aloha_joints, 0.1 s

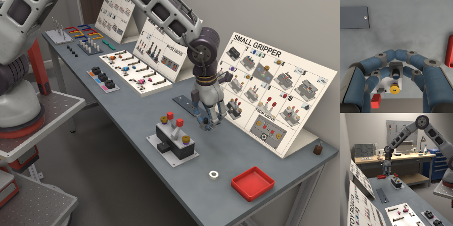R joints -18 37 96 10 40 42, 853 216 112, 9 15 -98, 85 -53 0, 0, tips 18 -8 143, 18 4 142, -18 17 146, -18 -19 146. Torso joints 439. Camera 1030 -471 619, -34 75 -56, 91 41 0
[-0.308, 0.638, 1.679, 0.179, 0.695, 0.738, 0.00, 0.018, -0.008, 0.143, 0.018, 0.004, 0.142, -0.018, 0.017, 0.146, -0.018, -0.019, 0.146, 0.439]

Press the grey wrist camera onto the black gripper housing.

[-0.295, 0.574, 1.679, 0.212, 0.807, 0.396, 0.00, 0.018, -0.005, 0.141, 0.018, -0.001, 0.139, -0.018, -0.004, 0.137, -0.018, 0.001, 0.138, 0.439]
